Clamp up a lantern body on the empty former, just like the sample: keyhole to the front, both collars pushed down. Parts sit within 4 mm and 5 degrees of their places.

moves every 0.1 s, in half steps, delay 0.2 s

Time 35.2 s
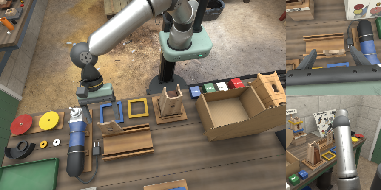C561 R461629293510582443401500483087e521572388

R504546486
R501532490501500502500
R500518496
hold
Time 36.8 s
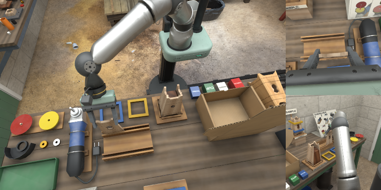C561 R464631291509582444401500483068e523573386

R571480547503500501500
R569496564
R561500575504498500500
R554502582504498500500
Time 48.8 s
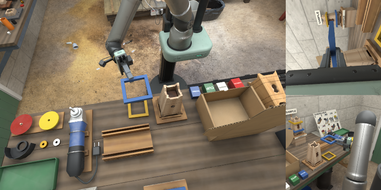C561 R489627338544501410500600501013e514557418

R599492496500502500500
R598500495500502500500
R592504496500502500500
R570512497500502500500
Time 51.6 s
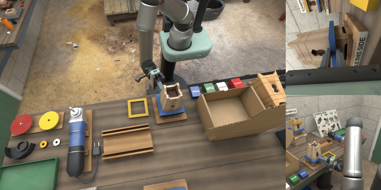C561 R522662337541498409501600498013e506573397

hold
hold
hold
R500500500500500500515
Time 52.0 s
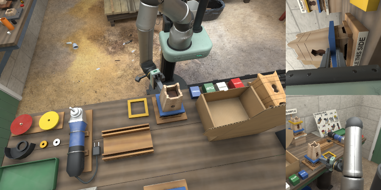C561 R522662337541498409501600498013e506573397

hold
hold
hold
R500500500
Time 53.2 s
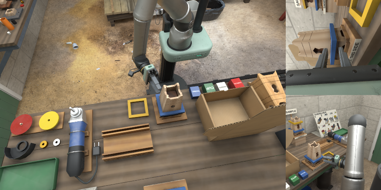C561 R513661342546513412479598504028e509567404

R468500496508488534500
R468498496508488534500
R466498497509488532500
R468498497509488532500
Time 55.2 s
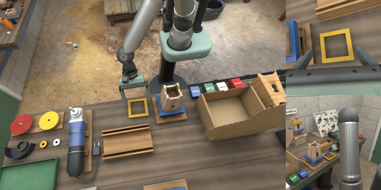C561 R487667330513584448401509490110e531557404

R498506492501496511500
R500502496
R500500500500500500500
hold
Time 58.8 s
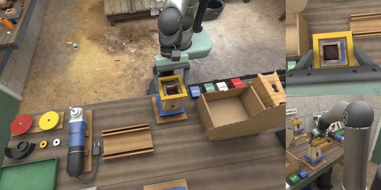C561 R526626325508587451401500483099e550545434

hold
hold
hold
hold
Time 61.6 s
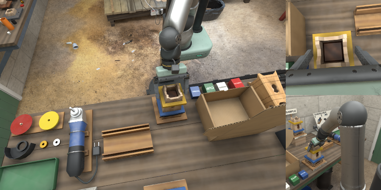C561 R526639326509587451401500483110e550545430

R482422540496500500500
R471430554492500498500
R464438562492500498500
R464442562490498499500
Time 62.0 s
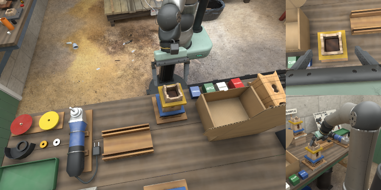C561 R522622335509585448401500483110e549544445

R469450555492498498500
R477462541495500499500
R487478521
R494492510
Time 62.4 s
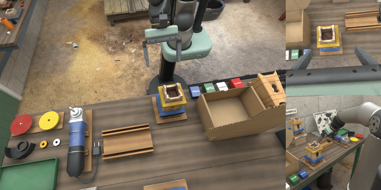C561 R516611347510581443402500483110e548545460

hold
hold
hold
hold
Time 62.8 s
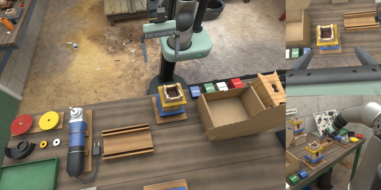C561 R515610348510581443402500483110e548545462

hold
hold
hold
hold
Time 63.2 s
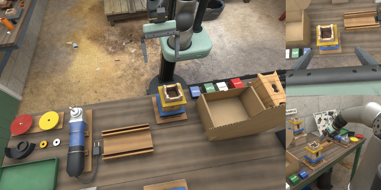C561 R515610348510581443402500483110e548545462

hold
hold
hold
hold
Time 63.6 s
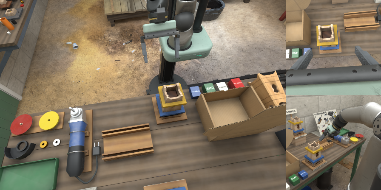C561 R515610348510581443402500483110e548545462

hold
hold
hold
hold
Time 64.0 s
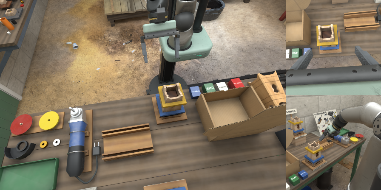C561 R515610348510581443402500483110e548545462

done
